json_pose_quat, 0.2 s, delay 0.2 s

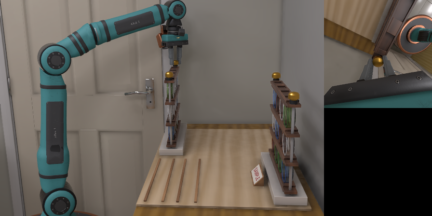R 487 363 321, 0 0 -100, -63 -78 0, 28. Camera 1047 -1423 560, -32 92 -23, 95 33 -3
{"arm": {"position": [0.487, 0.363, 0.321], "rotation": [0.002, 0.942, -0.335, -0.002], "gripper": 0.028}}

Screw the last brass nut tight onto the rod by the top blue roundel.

{"arm": {"position": [0.487, 0.362, 0.320], "rotation": [0.003, 0.923, -0.385, -0.002], "gripper": 0.015}}
